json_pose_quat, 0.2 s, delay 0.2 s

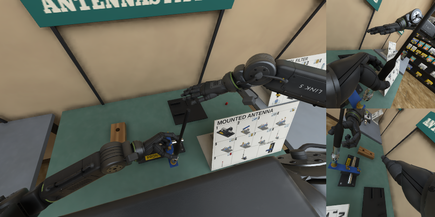R 368 -243 321, 0 0 -100, 50 86 0, 24, tips 47 87 63, 22 118 84, 4 129 86, -15 122 82, -34 103 72. L 241 -94 280, -50 -79 -35, -85 53 0, 38, tips 13 -14 105, 20 -65 105, 6 -65 105, -8 -34 56, -18 -33 50. Base. Head -14 55. Camera 122 -19 711, 56 -14 -82, -24 -97 0
{"right": {"position": [0.368, -0.243, 0.321], "rotation": [0.001, -0.260, -0.965, 0.000], "gripper": 0.024, "thumb": [0.047, 0.087, 0.063], "index": [0.022, 0.118, 0.084], "middle": [0.004, 0.129, 0.086], "ring": [-0.015, 0.122, 0.082], "little": [-0.034, 0.103, 0.072]}, "left": {"position": [0.241, -0.094, 0.280], "rotation": [0.501, 0.398, -0.717, 0.276], "gripper": 0.038, "thumb": [0.013, -0.014, 0.105], "index": [0.020, -0.065, 0.105], "middle": [0.006, -0.065, 0.105], "ring": [-0.008, -0.034, 0.056], "little": [-0.018, -0.033, 0.050]}, "base": [0.000, 0.000, 0.000], "head": [-0.243, 0.958]}

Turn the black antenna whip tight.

{"right": {"thumb": [0.047, 0.087, 0.062], "index": [0.022, 0.120, 0.081], "middle": [0.004, 0.128, 0.086], "ring": [-0.015, 0.121, 0.082]}, "left": {"position": [0.241, -0.094, 0.279], "rotation": [0.502, 0.399, -0.714, 0.281], "gripper": 0.012, "thumb": [0.013, -0.028, 0.105], "index": [0.020, -0.050, 0.106], "middle": [0.006, -0.050, 0.105]}}
